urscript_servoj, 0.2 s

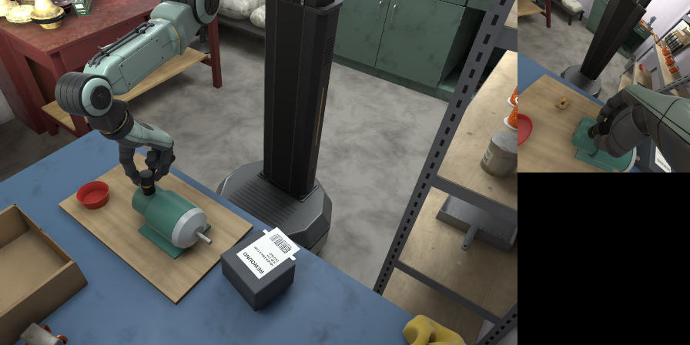R joints -15 54 34 9 -112 -159, 674 166 160, 21 -2 -98, -98 7 -21, 23, tips 19 35 148, 31 77 150, 7 78 150, -14 52 67. Torso joints 789. Base. Camera 976 764 771, -54 -47 -70, -66 75 0
servoj([-0.2634, 0.9459, 0.5964, 0.1494, -1.9513, -2.7794])
rq_move(204)
set_thumb([0.019, 0.035, 0.148])
set_index([0.031, 0.077, 0.150])
set_middle([0.007, 0.078, 0.150])
set_ring([-0.014, 0.052, 0.067])
set_torso([0.789])
set_base([0.000, 0.000, 0.0000])

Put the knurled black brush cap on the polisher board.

servoj([-0.2629, 0.9461, 0.5969, 0.1509, -1.9510, -2.7731])
rq_move(236)
set_thumb([0.023, 0.053, 0.143])
set_index([0.029, 0.065, 0.146])
set_middle([0.008, 0.070, 0.146])
set_base([0.000, 0.000, -0.0001])
